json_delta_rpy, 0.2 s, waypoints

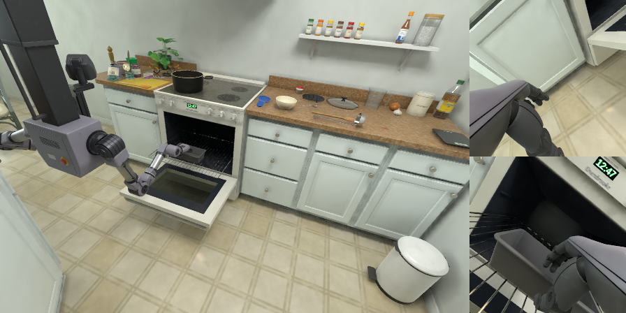R 593 -270 538, 41 2 -91, 91 6 41, 47, tips 15 15 124, 23 78 125, 5 78 125, -14 78 121, -35 79 109. L 361 462 437, 0 0 -100, -100 0 0, 96, tips 15 12 123, 26 -105 124, 5 -106 125, -16 -106 122, -40 -102 103. Base. Camera -603 -1080 1472, 79 27 -55, 36 -93 7

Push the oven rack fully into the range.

{"right": {"position": {"x": -18.2, "y": 0.7, "z": 29.9}, "rotation": {"roll": 0.1, "pitch": 0.5, "yaw": -3.0}, "grip": 0.50, "thumb": {"thumb_x": 0.1, "thumb_y": -0.4, "thumb_z": 0.0}, "index": {"index_x": -0.1, "index_y": 0.0, "index_z": -0.2}, "middle": {"middle_x": 0.0, "middle_y": -0.4, "middle_z": -0.1}, "ring": {"ring_x": 0.0, "ring_y": 0.2, "ring_z": 0.0}, "little": {"little_x": -0.2, "little_y": -0.2, "little_z": 0.0}}, "left": {"position": {"x": 0.2, "y": 0.3, "z": 0.1}}, "base": {"forward": 0.0, "left": -0.1, "turn_left": 0.0}}
